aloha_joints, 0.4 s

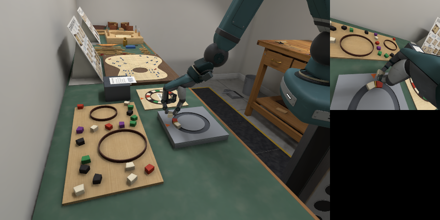R joints -19 31 129 -19 24, 516 189 74, 0 26 -97, 100 1 0, 5, tips 15 33 124, 16 62 125, 7 45 64. Torso joints 681. Base. Camera 376 766 429, 23 -83 -51, -95 -31 6
[-0.338, 0.533, 2.250, -0.327, 0.419, 0.06, 0.015, 0.033, 0.124, 0.016, 0.062, 0.125, 0.007, 0.045, 0.064, 0.681, 0.000, 0.000, 0.000]

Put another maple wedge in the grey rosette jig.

[-0.267, 0.541, 2.318, -0.398, 0.416, 0.00, 0.015, 0.039, 0.123, 0.017, 0.055, 0.124, 0.007, 0.045, 0.064, 0.681, 0.000, 0.000, 0.000]
